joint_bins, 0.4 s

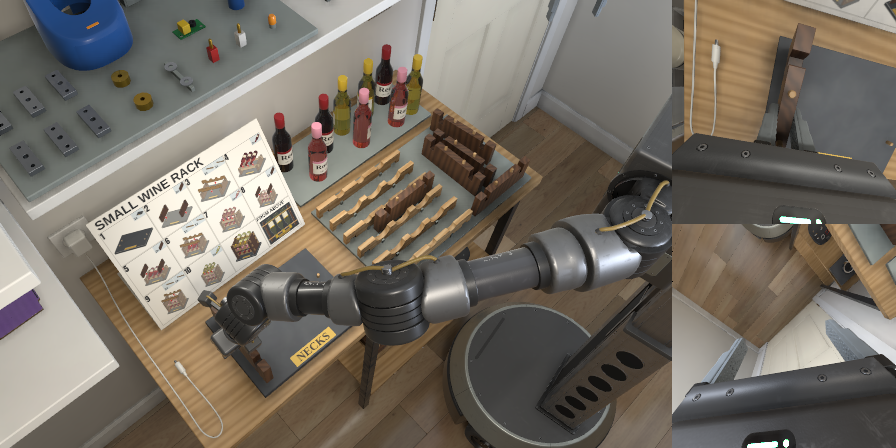R joints 142 54 -141 119 -71 21 -172, 431 -420 291, 0 0 -100, 68 74 0, 110. L joints 90 58 -126 47 -45 27 -98, 566 677 82, 26 -5 -96, -18 -98 0, 18. Torso joints 873. Base. Camera 135 903 1216, 34 -42 -84, -78 -62 0

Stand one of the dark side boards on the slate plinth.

128 128 128 128 128 128 128 255 123 126 129 124 132 130 129 0 128 128 128 128
